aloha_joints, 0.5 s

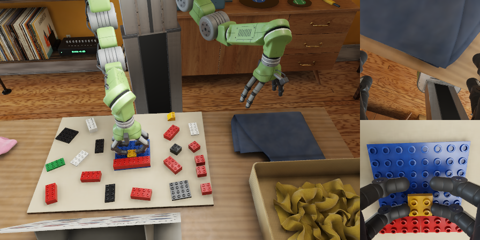R joints -2 -11 46 71 126 140 46, 469 -180 37, -5 0 -100, 14 99 0, 22, tips 18 -19 131, 18 19 131, -18 21 131, -18 -20 131. L joints 21 -30 86 58 118 150 -161, 427 327 143, 0 0 -100, 20 -98 0, 126, tips 18 74 147, 18 -74 147, -18 -74 147, -18 74 147. Torso joints 730. Base. Camera 1138 -145 824, -69 15 -71, 24 97 -2
[0.361, -0.523, 1.496, 1.010, 2.062, 2.624, -2.808, 1.00, 0.018, 0.074, 0.147, 0.018, -0.074, 0.147, -0.018, -0.074, 0.147, -0.018, 0.074, 0.147, -0.040, -0.188, 0.809, 1.241, 2.201, 2.452, 0.803, 0.17, 0.018, -0.019, 0.131, 0.018, 0.019, 0.131, -0.018, 0.021, 0.131, -0.018, -0.020, 0.131, 0.730, 0.000, 0.000, 0.000]

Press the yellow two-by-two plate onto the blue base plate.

[0.360, -0.521, 1.495, 1.008, 2.062, 2.624, -2.807, 1.00, 0.018, 0.074, 0.147, 0.018, -0.074, 0.147, -0.018, -0.074, 0.147, -0.018, 0.074, 0.147, -0.038, -0.158, 0.741, 1.241, 2.256, 2.378, 0.855, 0.17, 0.018, -0.019, 0.131, 0.018, 0.019, 0.130, -0.018, 0.010, 0.126, -0.018, -0.010, 0.127, 0.730, 0.000, 0.000, 0.000]
